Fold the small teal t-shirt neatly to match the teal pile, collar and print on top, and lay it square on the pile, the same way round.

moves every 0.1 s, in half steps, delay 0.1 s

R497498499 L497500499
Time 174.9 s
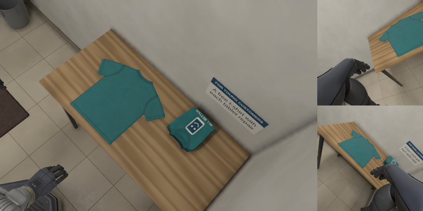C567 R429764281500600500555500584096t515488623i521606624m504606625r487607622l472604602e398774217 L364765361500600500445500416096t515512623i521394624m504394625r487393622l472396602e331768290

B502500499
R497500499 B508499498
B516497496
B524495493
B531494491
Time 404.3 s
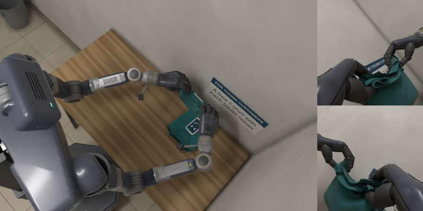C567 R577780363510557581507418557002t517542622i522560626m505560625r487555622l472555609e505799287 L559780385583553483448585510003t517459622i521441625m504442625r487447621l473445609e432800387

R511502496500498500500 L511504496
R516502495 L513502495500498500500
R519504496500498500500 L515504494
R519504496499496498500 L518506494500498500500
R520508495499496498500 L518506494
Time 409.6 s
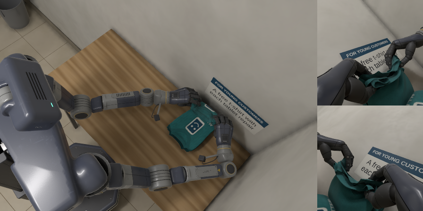C567 R596801359498557582499418557002t517542622i522560626m505560625r487555622l472555609e527781289 L574801378585553498447585501003t516459622i521441625m504442625r487447621l473445609e441799368

R479502487 L481504488500502500500
R480502486500498500500 L482502489
R480502486 L484502488500502500500
R481504488 L484504488500504500500
R481504488 L485504490
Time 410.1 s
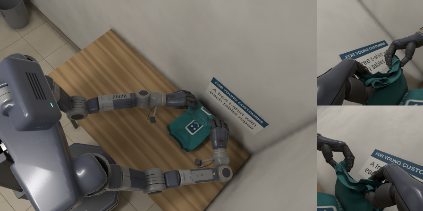C567 R592802355497557582498418557002t517542622i522560626m505560625r487555622l472555609e522787286 L571802374585553496447585502003t516459622i521441625m504442625r487447621l473445609e437801367

R481504488 L484506493500502500500
R483504487 L483506491500504500500
R484504488 L485506490
R484506488500498500500 L485506490500502500500
R482508489 L485506490500504500500
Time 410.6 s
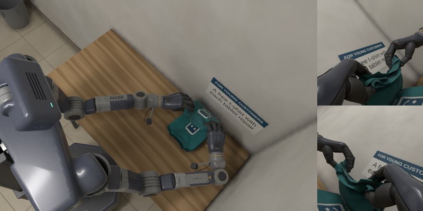C567 R588804352497557582498418557002t517542622i522560626m505560625r487555622l472555609e519790284 L567804372584553494447585503003t516459622i521441625m504442625r487447621l473445609e434802367

R481506488 L485506490e490504506
R483508487 L485508490500502500500
R484510488 L483512491501502502500
R482510489500498500500 L485512490
R484510488 L486512492500502500500
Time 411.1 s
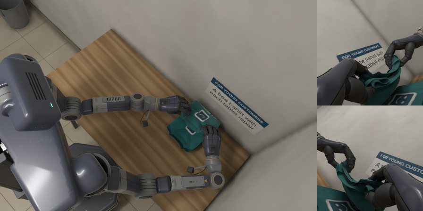C567 R584807349496557582498418557002t517542622i522560626m505560625r487555622l472555609e515793283 L564807369584554492446584505003t516459622i521441625m504442625r487447621l473445609e430804367

R484512488 L485510490500504500500
R484512488 L486512492
R485512490 L488512491501502502500
R486510492 L488512491
R486512492500498500500 L487510494500502500500
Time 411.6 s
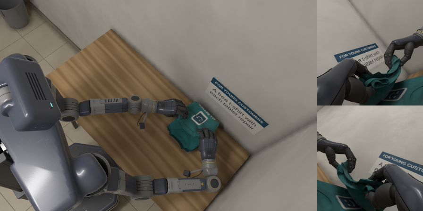C567 R580811346496557582498418557002t517542622i522560626m505560625r487555622l472555609e512795281 L561811366583555491446584507003t516459622i521441625m504442625r487447621l473445609e428805366

R488512491 L489512493498502501500
R489510493 L490512494499502503500
R489510493 L490512494
R489512493 L490512494
R490512494499498498500 L490512494501502502500
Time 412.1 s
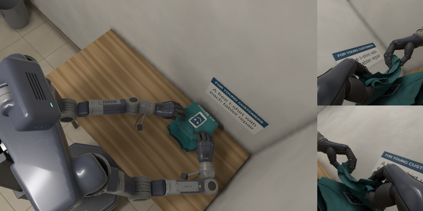C567 R578815343495557582497418557002t517542622i522560626m505560625r487555622l472555609e510796281 L558815364582556489445583507003t516459622i521441625m504442625r487447621l473445609e426805365

R490510494 L491510496
R494506497 L495506499
hold
hold
hold
R495498499e498500508 L496500498
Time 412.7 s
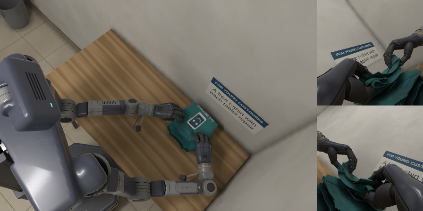C567 R577817343495557582496418557002t517542622i522560626m505560625r487555622l472555609e510797280 L558817364582556489444583508003t516459623i521441625m504442625r487447621l473445609e425805365

R494500497 L494500497500502500500
R492502498500502500500 L494502497
R494502497 L495502499499502498500
R493502495 L494504497
R493502495 L494504497500502500500
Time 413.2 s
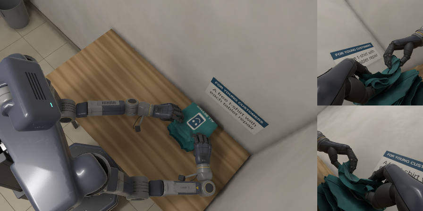C567 R576818342496558582497418557002t517542622i522560626m505560625r487555622l472555609e508798281 L557817363582556487445583508003t516459623i521441625m504442625r487447621l473445609e424805365

R494502497 L495504496
R494502497500502500500 L496504498500502500500
R494504497 L495506499
R495504499 L495504499
R495504499 L494506497
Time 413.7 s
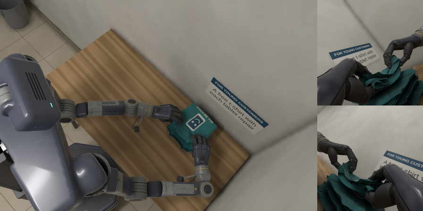C567 R575819341496557582497418557002t517542622i522560626m505560625r487555622l472555609e507798281 L556819362582556486445583509003t516459623i521441625m504442625r487447621l473445609e424805365

R494506497 L495506499
R494506497500502500500 L495506499500502500500
R494506497 L496506498
R494508497 L496508498
R495508499 L495508499
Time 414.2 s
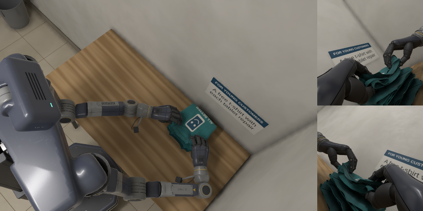C567 R574821340497557582498418557002t517542622i522560626m505560625r487555622l472555609e506799280 L555821362582556486445583510003t516459623i521441625m504442625r487447621l473445609e424805364

L495506499
R497500499
hold
Rr500498499
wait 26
L500496500t502477490i499517494
L500494500t500489496i499509497m500503499r500497500l499496500
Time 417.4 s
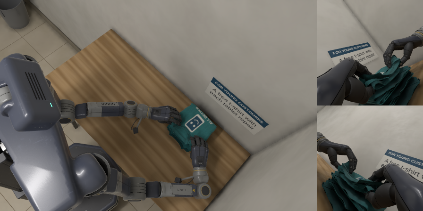C567 R574822340497557582498418557002t517542622i522560626m505560625r487556622l472555609e506799280 L555822361582556486445583510003t516460623i521441625m504442625r487447621l473445609e424806364

L500492500t499503500i499500499m500498500r500493500l499492500
L499492498t498508502i499497500m500496501r500492500l501493500
L499492498t498512502i500495500m500494501r500492500l500493500
L499494498t499510501i500495500m500495500l500495500
L500494500t500510500i500494500m500495500r500494500l500493500
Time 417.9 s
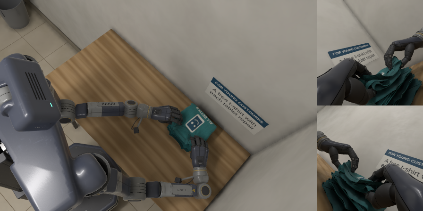C567 R574822340497557582498418557002t517542622i522560626m505560625r487556622l472555609e506799280 L556820361582556486445583510015t515467624i521437625m504437626r487437621l472437609e424805364

L500496500t500508500i500498500m500498500r500497500l500496500
L500494500t500512500i500495500m500495500r500494500l500494500
L502494499i500497500
L502494499t500513500i500495500m500494500r501494500l500494500
L500496500t500511500i500496500
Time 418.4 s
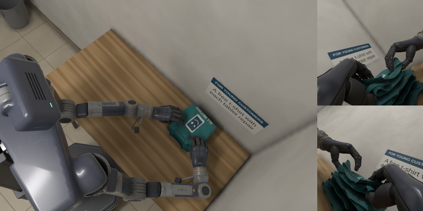C567 R574822340497557582498418557002t517542622i522560626m505560625r487556622l472555609e506799280 L557819361582556486445583510031t515477624i521431625m504431625r487430621l472428609e425805364

L500496500t500510500m500497500r500497500l500497500
L500496500i500498500l500498500
L498496501t500507501
Lt500505501i500499500m500499500r500499500
Lt500503501
